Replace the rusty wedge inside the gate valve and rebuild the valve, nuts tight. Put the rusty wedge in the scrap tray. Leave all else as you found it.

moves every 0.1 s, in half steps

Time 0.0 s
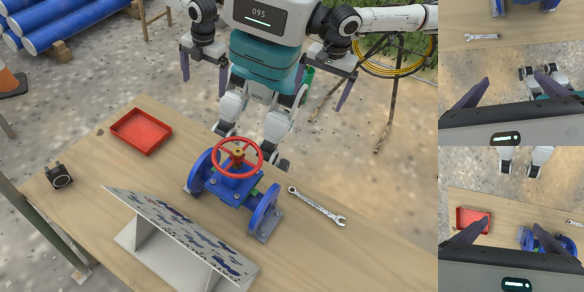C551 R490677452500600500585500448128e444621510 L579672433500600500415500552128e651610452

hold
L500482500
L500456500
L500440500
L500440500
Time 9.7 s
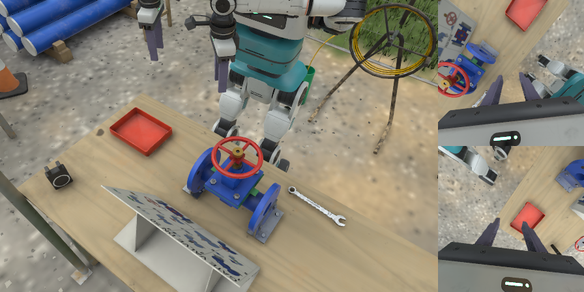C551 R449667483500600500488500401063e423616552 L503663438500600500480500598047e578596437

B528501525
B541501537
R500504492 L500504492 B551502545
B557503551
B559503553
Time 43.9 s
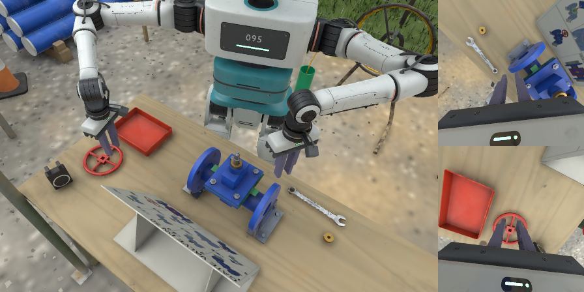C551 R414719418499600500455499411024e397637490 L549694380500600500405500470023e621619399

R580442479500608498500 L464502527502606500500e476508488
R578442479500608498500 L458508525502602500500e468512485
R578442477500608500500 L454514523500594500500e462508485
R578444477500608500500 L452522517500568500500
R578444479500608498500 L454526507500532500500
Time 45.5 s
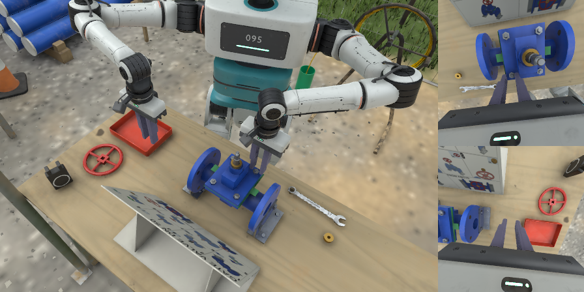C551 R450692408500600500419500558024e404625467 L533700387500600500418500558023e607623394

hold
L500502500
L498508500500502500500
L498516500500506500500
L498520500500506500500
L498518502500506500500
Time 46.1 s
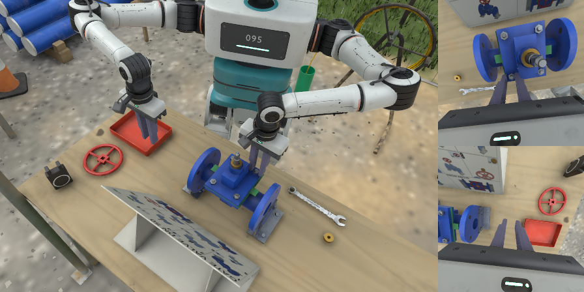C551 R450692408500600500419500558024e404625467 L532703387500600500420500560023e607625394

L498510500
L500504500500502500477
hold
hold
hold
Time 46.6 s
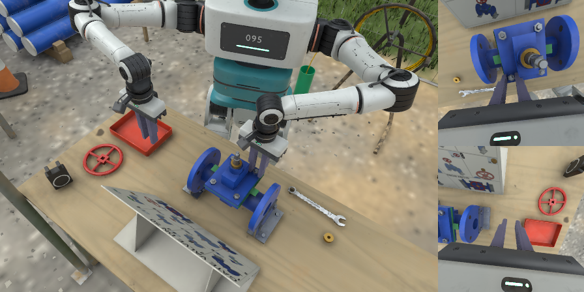C551 R450692408500600500419500558024e404625467 L532704387500600500421500562019e606625394

hold
hold
L502500498500492498500
L500500498500450498500
L500500498498406500500
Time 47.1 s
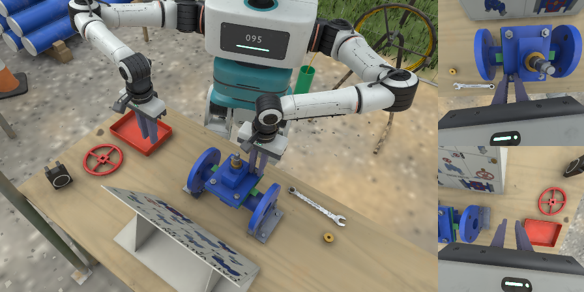C551 R450692408500600500419500558024e404625467 L532704387500600501413500549016e606625394

L500498498498384500500e498486502
L500498498500380500500
L500498498500382500500
R500500500 L500498498500382500500e494486502
L500498498500382500500
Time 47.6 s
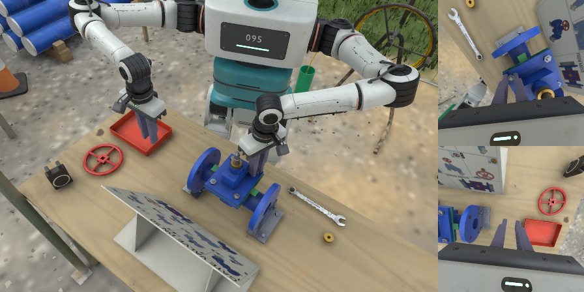C551 R450692408500600500418500558024e404625467 L532704387500600500424500435016e606622394

L500498498500382500500
L502498498500382500500e496482504
L502498498500382500500
L502498500500382498500
L502498500500380498500
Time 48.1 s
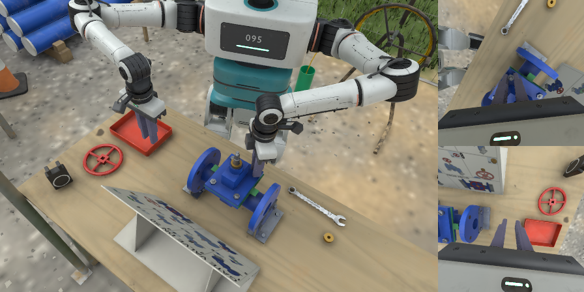C551 R450692408500600500419500558024e404625467 L532704387500600500514500401016e605619395

L502498500500380500500e494482504
L502498500500382500500
L502498500500382500500
L500498500500382500500e492478506
L500498500500382500500
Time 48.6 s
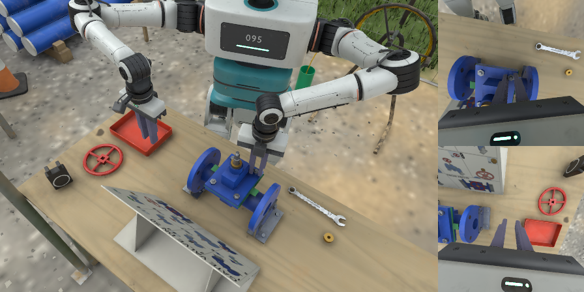C551 R450692408500600500419500558024e404625467 L532704387500600500598500481016e603614396

L500498500500382500500
L500498500500382500500
L500498500500382500500e488476508
L500498500500382500500
L500498500500390500500
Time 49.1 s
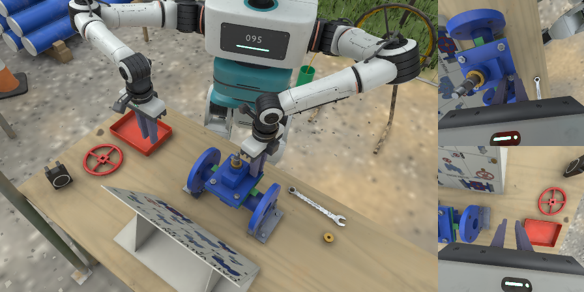C551 R450692408500600500419500558024e404625467 L532704387500600500561500580016e601608398

L500498500500430500500
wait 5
L498498500
hold
hold
L498498500500500500510
L498498500500500500507
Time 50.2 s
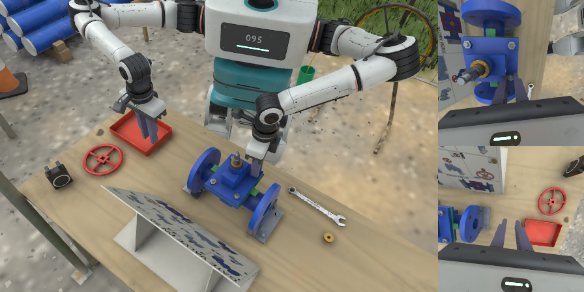C551 R450692408500600500418500558024e404625467 L532704387500600500543500590016e600607398

hold
hold
hold
hold
L502496500500510500500
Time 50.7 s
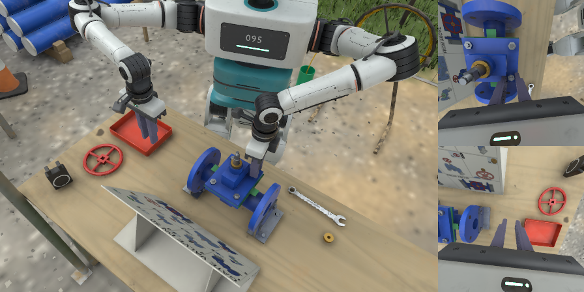C551 R450692408500600500419500558024e404625467 L532703387500600500544500590023e600607398

L504490500500528500500
L506490500500558500500
L504496502502590500500
L500500500500610500500e508516494
L500500500500618500500
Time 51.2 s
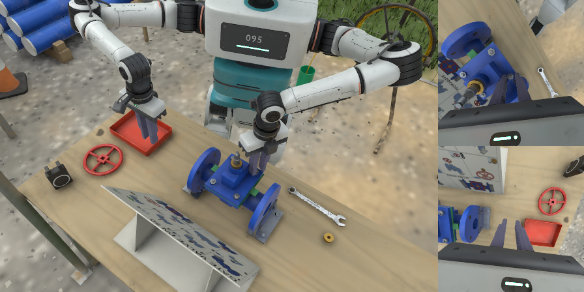C551 R450692408500600500418500558024e404625467 L533702387500600500589500546023e603609398

L500500500500620500500
L502500500500618500500
L500500500500618500500
L500500500500618500500e504514496
L500500500500618500500
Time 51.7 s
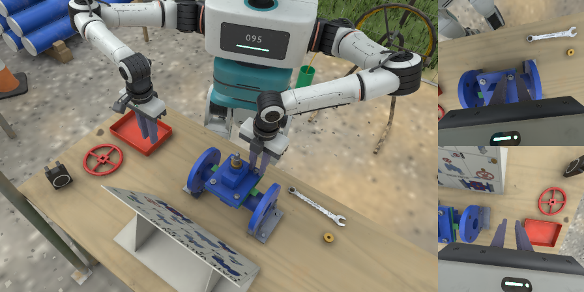C551 R450692408500600500419500558024e404625467 L533702387500600500573500431023e605615396

L500500500500618500500
L500500500500618500500
L500500500500618500500e504510498
L500502500500618500500
L500500500500618500500
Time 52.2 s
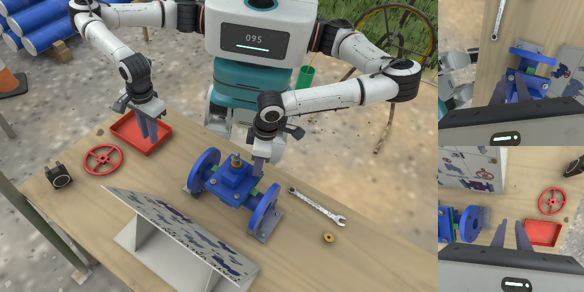C551 R450692408500600500419500558024e404625467 L533702387500600500481500402023e606619395

L500500500500618500500
L500500500500618500500e502510498
L500500500500618500500
L500500500500618500500
L500500500500618500500
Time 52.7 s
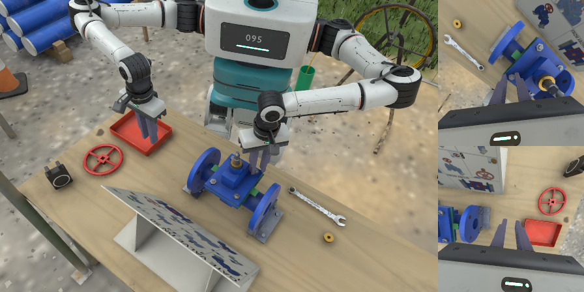C551 R450692408500600500419500558024e404625467 L533702387499600500401499486023e607623394

L500500500500618500500e496508498
L500502500500618498500
L500500500500618500500
L498502500500600500500
L498510500500568500500
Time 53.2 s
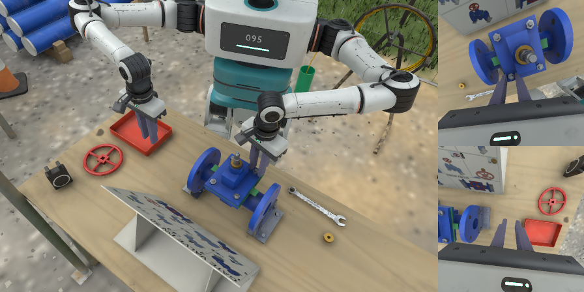C551 R450692408500600500418500558024e404625467 L532702387500600500435500576023e607626394

L496510500500536500500
hold
L498502500500502500477
hold
hold
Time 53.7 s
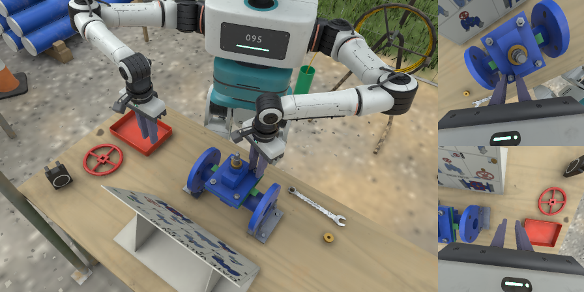C551 R450692408500600500419500558024e404625467 L532704387500600500444500583021e606627393

hold
hold
hold
L500500500500474500500e500488502
L500500500500426500500
L500500500500392500500
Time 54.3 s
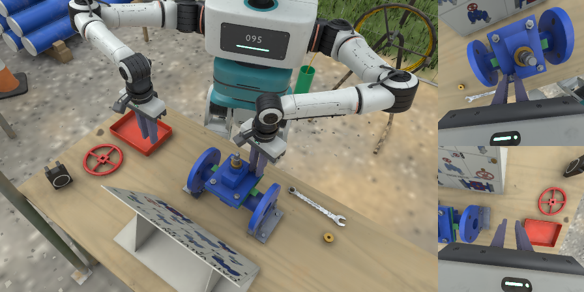C551 R450692408500600500419500558024e404625467 L532704387500600500424500565016e606626393

L500498500500384500500
L500498500500382500500
L500498500500382500500e498486502
L500500500500382500500
L500500500500382500500
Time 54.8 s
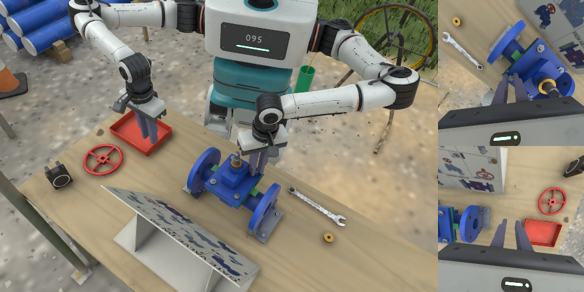C551 R450692408500600500419500558024e404625467 L532703387500600500408500461016e606623394

L500500500500382500500e496486502
L500500500500382500500
L498500500500382500500
L498500500500382500500
L498500500500382500500e496482504
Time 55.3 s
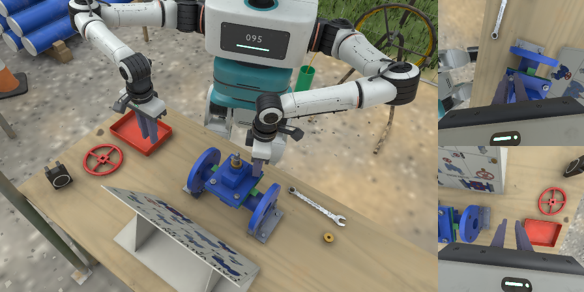C551 R450692408500600500418500558024e404625467 L532703387500600500495500400016e605620394

L498500500500382500500
L498500500500380500500
L498500500500380500500
L498500498500382500500e494480504
L500500498500382500500
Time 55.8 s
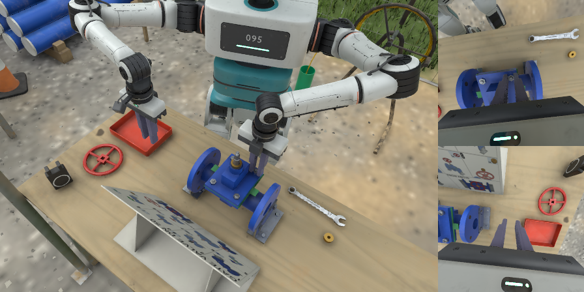C551 R450692408500600500419500558024e404625467 L532703387500600500588500452016e604616395

L500500498500382500500
L500500498500382500500
L500500498500382500500
L500500498500382500500e490474508
L500500498500382500500
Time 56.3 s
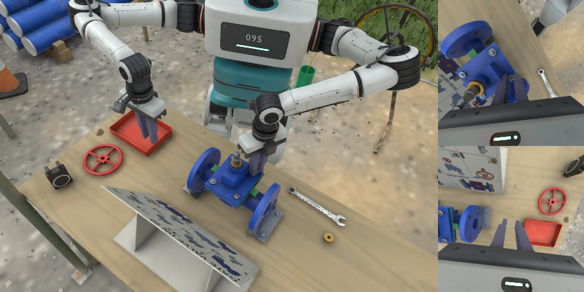C551 R450692408500600500419500558024e404625467 L532703387500600500582500558016e602610397

L500498498500380500500
L500498498500408500500
L500500500500456498500
hold
hold
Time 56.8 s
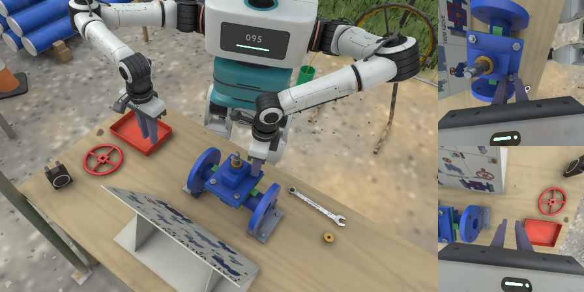C551 R450692408500600500419500558024e404625467 L532703387500600500530500595016e600607398

hold
L502500500500500500500
L502500500500500500510
L500500500500500500507
hold
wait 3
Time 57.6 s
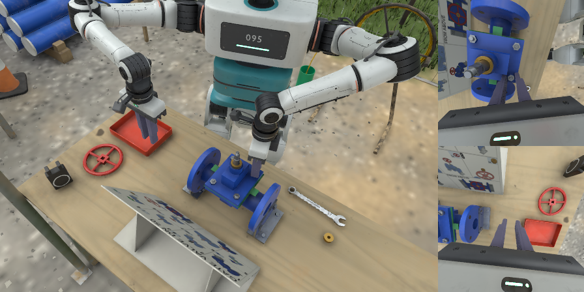C551 R450692408500600500419500558024e404625467 L532703387500600500530500595023e601607398

L502496500500510500500
L504490500500530500500
L504490500500558500500
L502494500500590500500
L502498500500612500500
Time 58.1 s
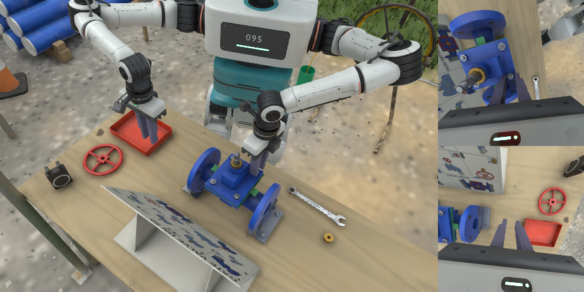C551 R450692408500600500418500558024e404625467 L533701387500600500567500574023e603609398

L500500500500618500500
L500500500500618500500e504516496
L500502500500618500500
L500500500500618500500
L500500500500618500500
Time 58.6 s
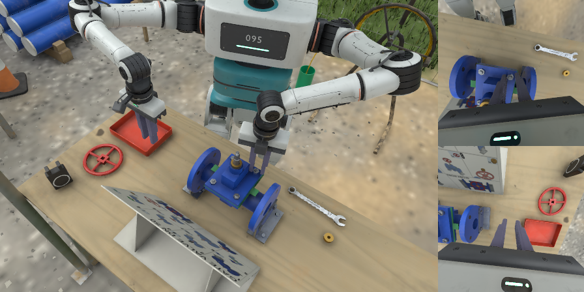C551 R450692408500600500419500558024e404625467 L533701387500600500592500461023e605615396

L500500500500618500500e504512496
L500500500500618500500
L500500500500618500500
L500500500500618500500
L500500500500618500500e504512498
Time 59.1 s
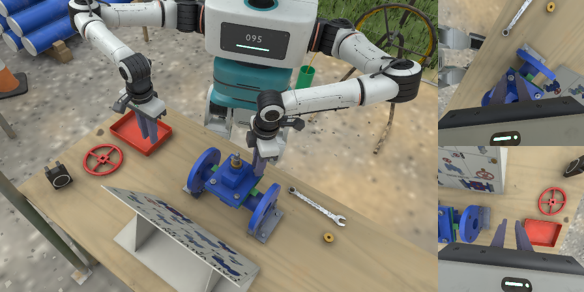C551 R450692408500600500418500558024e404625467 L533701387500600500506500400023e606619395

L500500500500618500500
L500502500500618500500
L500500500502618500500
L500500500502618500500e500508498
L500500500500618500500
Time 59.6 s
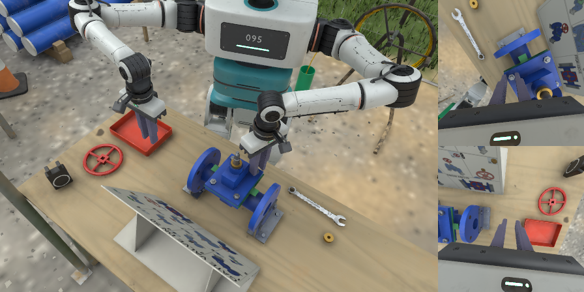C551 R450692408500600500419500558024e404625467 L533702387500600500419500442023e607622394

L500500500498618500500
L500500500500618500500
L500500500500618500500e498510498
L500500500500618500500
L498504500500600500500
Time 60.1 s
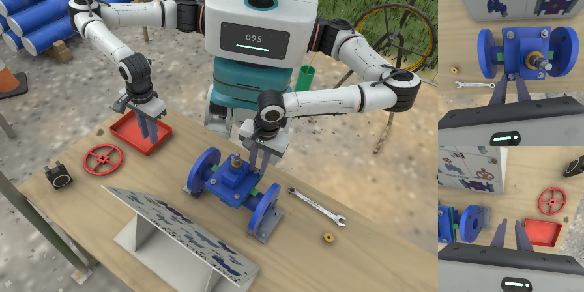C551 R450692408500600500418500558024e404625467 L533702387500600500417500556023e607625394

L496512500500568500500
L496512500500536500500
L498506500500514500500
L500502500500502500477
hold
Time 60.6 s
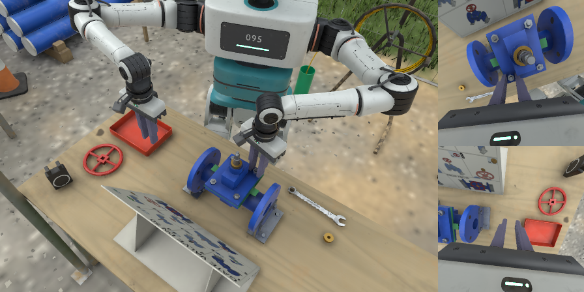C551 R450692408500600500419500558024e404625467 L532703387500600500433500574021e607628393

hold
hold
L500500500500474500500e500488502
L500500500500426500500
L500500500500394498500
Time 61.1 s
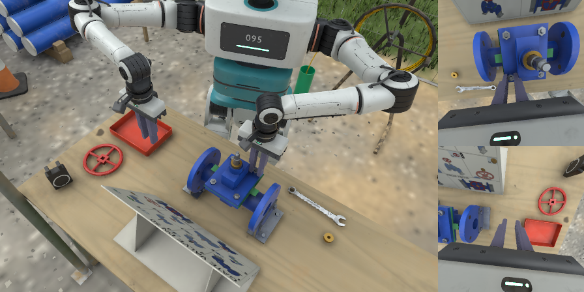C551 R450692408500600500419500558024e404625467 L532703387500600500411500545016e606626393

L500500500500384500500
L500500500500382500500
L500500500500382500500e498486502
L500500500500382500500
L500500500500382500500
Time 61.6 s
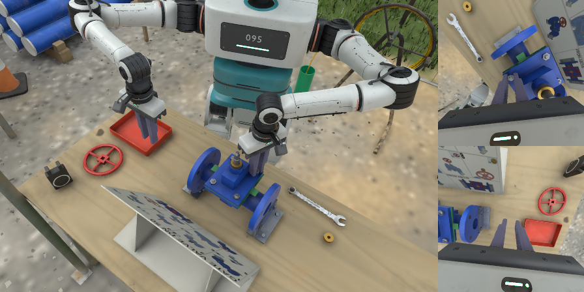C551 R450692408500600500419500558024e404625467 L532703387500600500420500440016e606623394

L500500500500380500500
L500500500500380500500
L500500500500382500500e494486502
L500500500500382500500
L500500500500382500500
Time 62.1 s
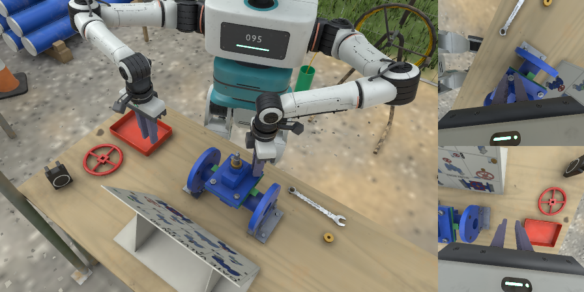C551 R450692408500600500418500558024e404625467 L532703387500600500509500400016e605621394

L500500500500382500500e494482504
L500500500500382500500
L500500500500382500500
L500500500500382500500
L500500500500382500500e494482504
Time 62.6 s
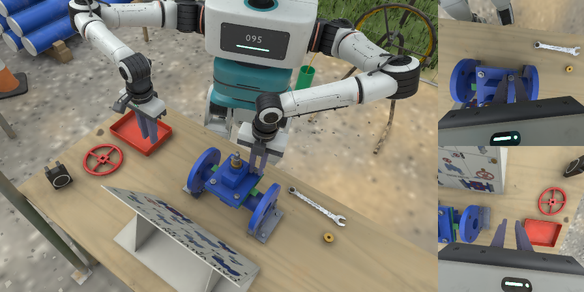C551 R450692408500600500419500558024e404625467 L532703387500600500597500475016e604617395

L500500500500382500500
L500500500500382500500
L500500500500382500500
L500500500500382500500e490478506
L500500500500408500500
